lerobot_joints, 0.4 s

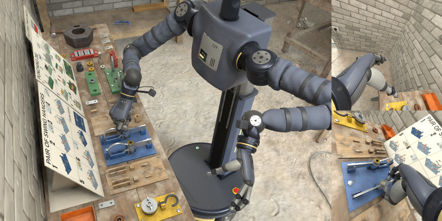R joints 43 29 -57 112 32 -77 34, 502 -39 60, 0 -1 -100, 86 51 0, 7, tips 17 31 106, 18 61 109, 6 45 63, -10 42 56, -22 42 51. L joints 70 105 -76 136 35 -69 156, 447 483 247, 78 -13 -61, -4 -99 15, 96, tips 15 12 123, 21 -106 124, 4 -106 125, -13 -107 122, -28 -104 102. Torso joints 739. Base. Camera 864 797 1025, -41 -60 -69, -84 54 3
{"right_j1.pos": 42.9, "right_j2.pos": 28.8, "right_j3.pos": -57.4, "right_j4.pos": 112.3, "right_j5.pos": 32.3, "right_j6.pos": -77.4, "right_j7.pos": 33.7, "right_grip.pos": 7, "right_thumb_x.pos": 17.0, "right_thumb_y.pos": 31.2, "right_thumb_z.pos": 106.5, "right_index_x.pos": 18.1, "right_index_y.pos": 61.0, "right_index_z.pos": 108.8, "right_middle_x.pos": 6.4, "right_middle_y.pos": 44.6, "right_middle_z.pos": 63.2, "right_ring_x.pos": -10.0, "right_ring_y.pos": 42.3, "right_ring_z.pos": 56.3, "right_little_x.pos": -21.8, "right_little_y.pos": 41.9, "right_little_z.pos": 51.3, "left_j1.pos": 69.9, "left_j2.pos": 105.0, "left_j3.pos": -75.6, "left_j4.pos": 136.1, "left_j5.pos": 35.1, "left_j6.pos": -68.5, "left_j7.pos": 156.2, "left_grip.pos": 100, "left_thumb_x.pos": 15.0, "left_thumb_y.pos": 12.0, "left_thumb_z.pos": 123.1, "left_index_x.pos": 21.1, "left_index_y.pos": -105.7, "left_index_z.pos": 124.2, "left_middle_x.pos": 4.0, "left_middle_y.pos": -106.2, "left_middle_z.pos": 125.3, "left_ring_x.pos": -12.6, "left_ring_y.pos": -106.9, "left_ring_z.pos": 121.5, "left_little_x.pos": -28.2, "left_little_y.pos": -104.4, "left_little_z.pos": 102.2, "t1.pos": 739.1, "forward.pos": 0.0, "left.pos": 0.0, "turn_left.pos": 0.0}

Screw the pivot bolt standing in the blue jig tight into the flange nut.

{"right_j1.pos": 50.5, "right_j2.pos": 32.2, "right_j3.pos": -60.0, "right_j4.pos": 100.7, "right_j5.pos": 67.9, "right_j6.pos": -65.6, "right_j7.pos": -16.1, "right_grip.pos": 19, "right_thumb_x.pos": 16.6, "right_thumb_y.pos": 24.7, "right_thumb_z.pos": 106.9, "right_index_x.pos": 16.6, "right_index_y.pos": 71.6, "right_index_z.pos": 107.4, "right_middle_x.pos": 6.4, "right_middle_y.pos": 44.6, "right_middle_z.pos": 69.2, "right_ring_x.pos": -10.0, "right_ring_y.pos": 40.3, "right_ring_z.pos": 62.3, "right_little_x.pos": -21.8, "right_little_y.pos": 40.9, "right_little_z.pos": 54.3, "left_j1.pos": 69.9, "left_j2.pos": 105.0, "left_j3.pos": -75.6, "left_j4.pos": 136.1, "left_j5.pos": 35.1, "left_j6.pos": -68.4, "left_j7.pos": 156.1, "left_grip.pos": 100, "left_thumb_x.pos": 15.0, "left_thumb_y.pos": 12.0, "left_thumb_z.pos": 123.1, "left_index_x.pos": 21.1, "left_index_y.pos": -105.7, "left_index_z.pos": 124.2, "left_middle_x.pos": 4.0, "left_middle_y.pos": -106.2, "left_middle_z.pos": 125.3, "left_ring_x.pos": -12.6, "left_ring_y.pos": -106.9, "left_ring_z.pos": 121.5, "left_little_x.pos": -28.2, "left_little_y.pos": -104.4, "left_little_z.pos": 102.2, "t1.pos": 739.1, "forward.pos": 0.2, "left.pos": 0.0, "turn_left.pos": 0.0}
